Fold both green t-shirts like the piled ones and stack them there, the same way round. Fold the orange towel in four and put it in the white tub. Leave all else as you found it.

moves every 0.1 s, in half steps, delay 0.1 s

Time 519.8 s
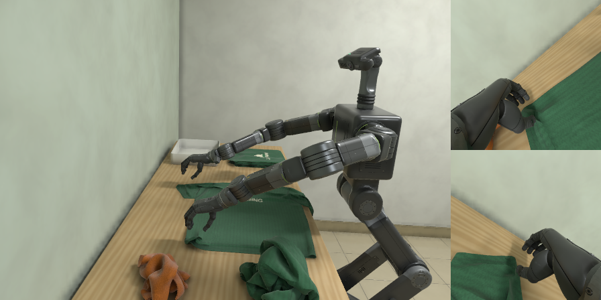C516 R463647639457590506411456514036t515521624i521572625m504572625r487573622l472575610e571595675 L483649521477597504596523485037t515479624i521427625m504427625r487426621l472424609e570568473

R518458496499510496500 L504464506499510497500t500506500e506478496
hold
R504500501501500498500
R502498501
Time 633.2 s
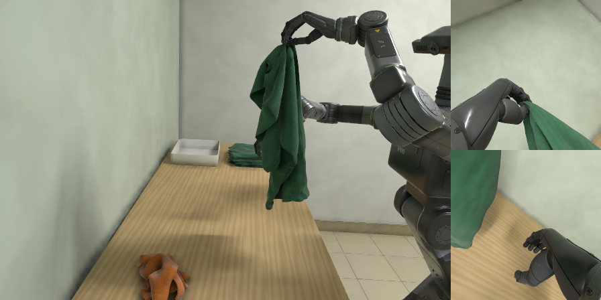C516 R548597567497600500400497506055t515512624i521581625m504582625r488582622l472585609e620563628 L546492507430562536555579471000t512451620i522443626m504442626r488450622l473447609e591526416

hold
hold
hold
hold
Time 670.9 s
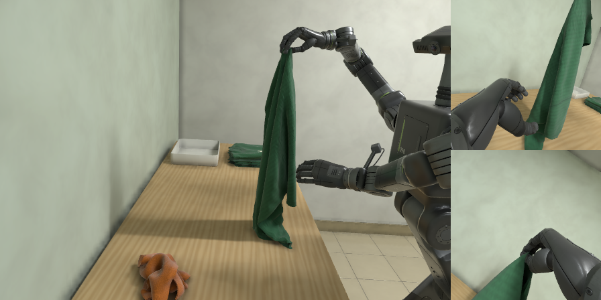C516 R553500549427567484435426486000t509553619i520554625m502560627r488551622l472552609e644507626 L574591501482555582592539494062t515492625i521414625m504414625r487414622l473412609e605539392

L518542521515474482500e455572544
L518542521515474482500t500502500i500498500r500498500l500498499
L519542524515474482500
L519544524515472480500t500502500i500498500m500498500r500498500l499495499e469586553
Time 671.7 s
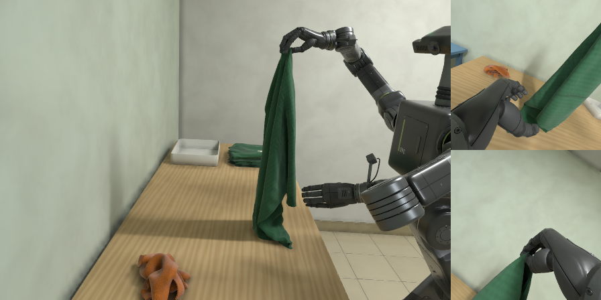C516 R553500549427567484435426486000t509553619i520554625m502560627r488551622l472552609e644507626 L581610512463544582592507538070t515496625i521410625m504410625r487410622l472408608e591572413

L494556540508488490500e523590538
L476562555e512564544
L468566561e502542554
L473556552e497528550
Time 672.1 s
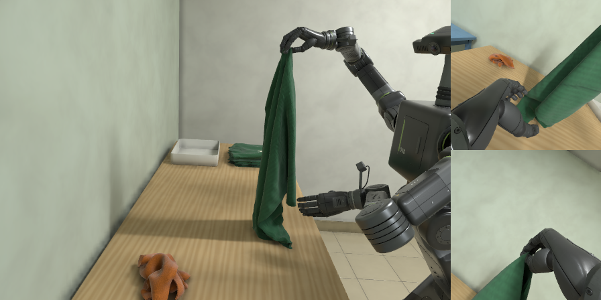C516 R553500549427567484435426486000t509553619i520554625m502560627r488551622l472552609e644507626 L578623521459542581589499546072t515497625i521410625m504410625r487409622l473409609e594590422

L486528527
L498508506
hold
hold
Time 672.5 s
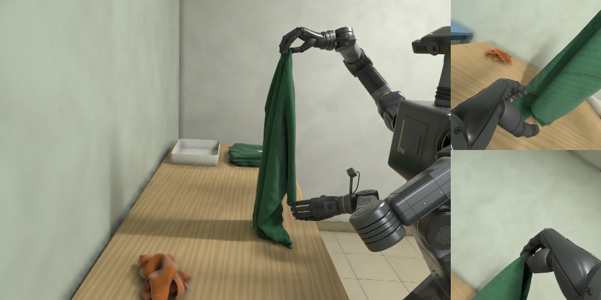C516 R553500550427567484435426486000t509553619i520554625m502560627r488551622l472552609e644507626 L576628527459542581589500545072t515497625i521410625m504410625r487409622l473409609e594594429

hold
hold
hold
L499498497
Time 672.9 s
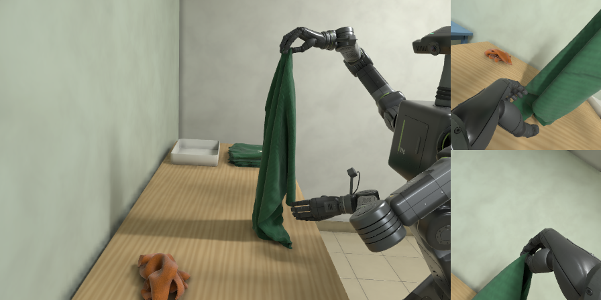C516 R553500549427567484435426486000t509553619i520554625m502560627r488551622l472552609e644507626 L576628527459542581589500545072t515497625i521410625m504410625r487409622l473409609e593594429

hold
hold
hold
hold
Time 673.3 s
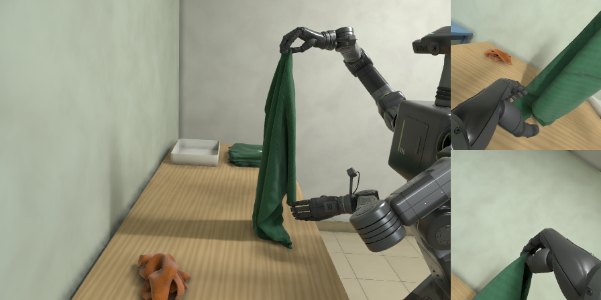C516 R553500549427567484435426486000t509553619i520554625m502560627r488551622l472552609e644507626 L576628527459542581589500545072t515497625i521410625m504410625r487409622l473409609e593594428

hold
hold
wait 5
L493502521t500501500i500499500m500498500r500499500l500497499
L483508543t500502500i500498500r500498500
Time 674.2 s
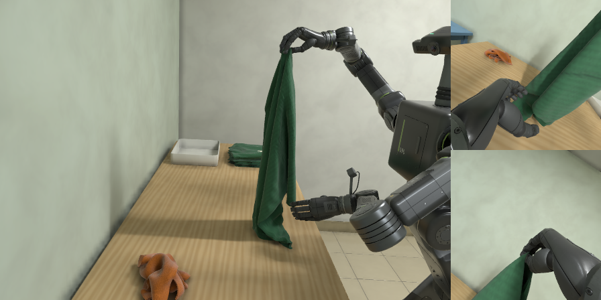C516 R553500550427567484435426486000t509553619i520554625m502560627r488551622l472552609e644507626 L576628527459542581589500545072t515497625i521410625m504410625r487409622l473409609e593594428

L477510553e506526544
L477512553e519540536
L480514546l500499500e523542531
L480516540e516530533
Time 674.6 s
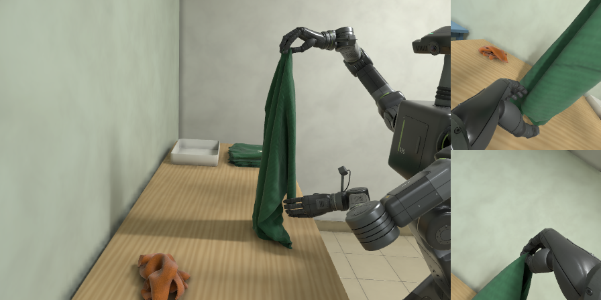C516 R553500550427567484435426486000t509553619i520554625m502560627r488551622l472552609e644507626 L571631537459542581589500545075t515498625i521408625m504408625r487407622l473406608e595599436

L480516538e516526533
L481514536e518526532
L488510521e514520520
Le506508508
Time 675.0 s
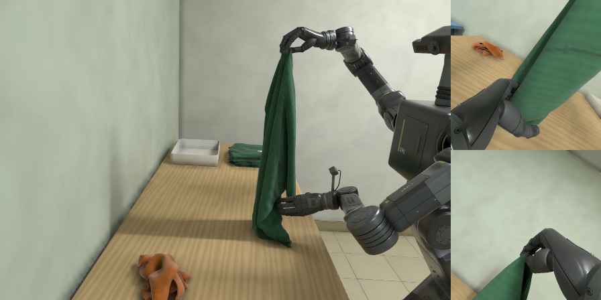C516 R553500549427567484435426486000t509553619i520554625m502560627r488551622l472552609e644507626 L567635546459542581589500545075t515498625i521408625m504408625r487407622l473407608e598605443

hold
Lt500498500i500502500m500502500r500503500l500501500
Lt500497500m500501500r500506500l500504501
Lt501489501i500506501m500503500r500506500l500504501
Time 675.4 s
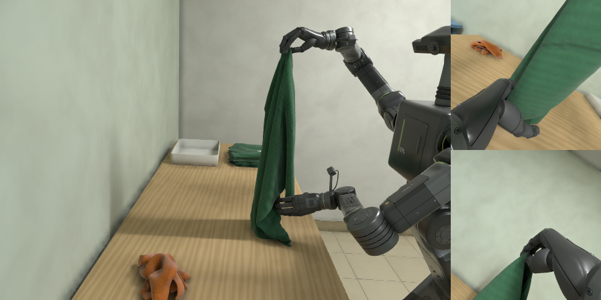C516 R553500549427567484435426486000t509553619i520554625m502560627r488551622l472552609e644507626 L566635547459542581589500545075t515498625i521408625m504409625r487408622l473408608e599606443

Lt500499500i500501500m500501500r500501500l499498500
Lt500493500i500505500m500503500r500503500l499500499
Lt500502499i500499499r501500500l499496499
Lt500497500i500502500r500504500l499501499
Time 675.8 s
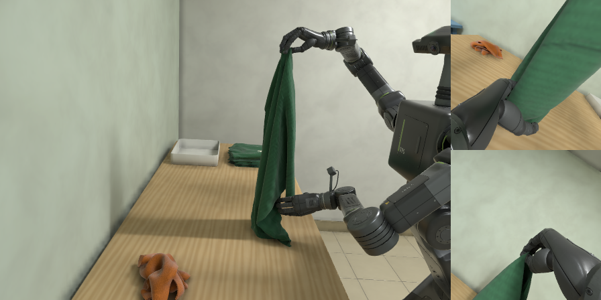C516 R553500550427567484435426486000t509553619i520554625m502560627r488551622l472552609e644507626 L566635547459542581589500545066t515493625i521412626m504411625r487412622l473413610e599606443

Lt500502500i500499500r500499500l499497499
Lt500499500i500503500m500503500r500502500
Lt500497500i500502500m500501500r500504500l500502500
Lt500489499i500506500m500503500r500504500
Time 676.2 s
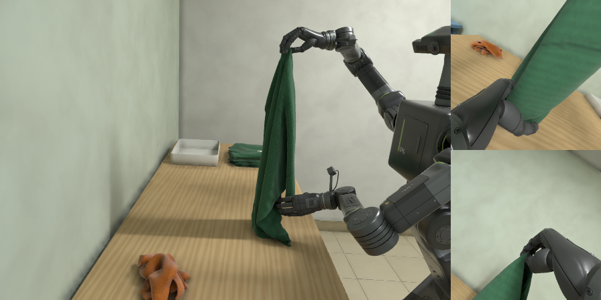C516 R553500550427567484435426486000t509553619i520554625m502560627r488551622l472552609e644507626 L566635547459542581589500545063t515491625i521414625m504414625r487414622l472412609e599606443

Lt500499500i500502500m500501500r500502500l500502500
Lt500492500i500506500m500504500r500504500l500504500
Lt500503500i500501500r500501500l500501500
Lt500499500i500502500r500502500l500501500
